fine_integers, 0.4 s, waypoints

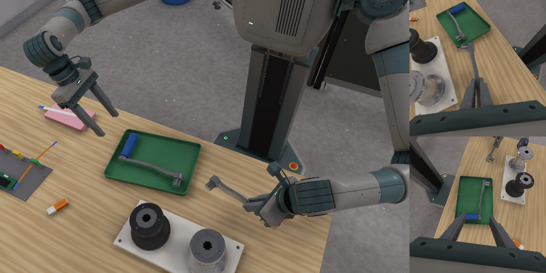R 540 -333 183, -6 43 -90, 99 15 0, 70. L 531 137 77, -11 -50 -86, -98 22 0, 12. Camera 935 207 905, -53 -29 -80, -47 88 0
53979,-33302,18289,-18141,-21010,-4140,6959,53086,13681,7686,16772,-21000,4625,1161

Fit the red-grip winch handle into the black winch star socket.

53971,-33310,18284,-18143,-21014,-4138,6959,54610,9742,11336,19117,-15443,5215,0
